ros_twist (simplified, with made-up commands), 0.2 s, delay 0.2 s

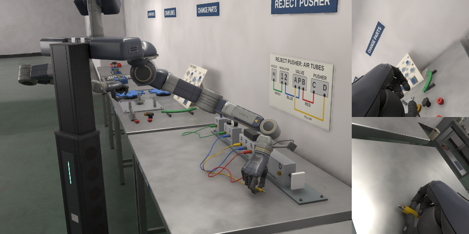R 128 -698 4, 1 0 -100, -100 5 -1, 0, tips 18 37 105, 19 57 107, 6 44 66, -9 40 59, -21 40 54. L 450 319 193, 61 0 -79, -75 31 -58, 11, tips 17 -29 106, 17 -65 107, 6 -43 74, -10 -40 66, -22 -39 60. Base. Camera -1034 -1298 631, 74 62 -25, 63 -77 -4

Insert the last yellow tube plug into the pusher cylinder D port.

right_twist: {linear: {x: 0.002, y: 0.028, z: 0.090}, angular: {x: 0.00, y: -0.43, z: 0.96}}
right_gripper: {position: 0.000}
right_thumb: {thumb_x: 0.000, thumb_y: 0.000, thumb_z: 0.000}
right_index: {index_x: 0.000, index_y: -0.003, index_z: -0.006}
right_middle: {middle_x: 0.000, middle_y: 0.003, middle_z: -0.005}
right_ring: {ring_x: -0.002, ring_y: 0.004, ring_z: -0.006}
right_little: {little_x: -0.001, little_y: 0.002, little_z: -0.006}
left_twist: {linear: {x: 0.000, y: 0.000, z: 0.000}, angular: {x: 0.00, y: 0.00, z: 0.00}}
left_gripper: {position: 0.011}
left_thumb: {thumb_x: 0.000, thumb_y: 0.000, thumb_z: 0.000}
left_index: {index_x: 0.000, index_y: 0.000, index_z: 0.000}
left_middle: {middle_x: 0.000, middle_y: 0.000, middle_z: 0.000}
left_ring: {ring_x: 0.000, ring_y: 0.000, ring_z: 0.000}
left_little: {little_x: 0.000, little_y: 0.000, little_z: 0.000}
cmd_vel: {linear: {x: 0.000, y: 0.000}, angular: {z: 0.00}}
